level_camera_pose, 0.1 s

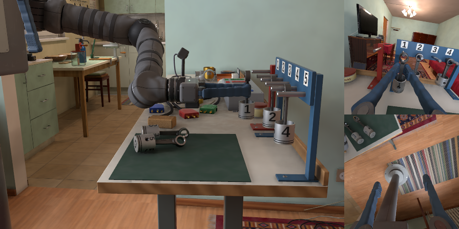R -325 40 727, 0 100 0, -34 0 -94, 124. L 181 160 884, 100 0 -7, -7 1 -100, 10. Camera 1165, 0 24 97, 100 2 0
R419510432500600500466500406124 L545540471600500493493501400010

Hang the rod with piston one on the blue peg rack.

L546540471600500493493501400000
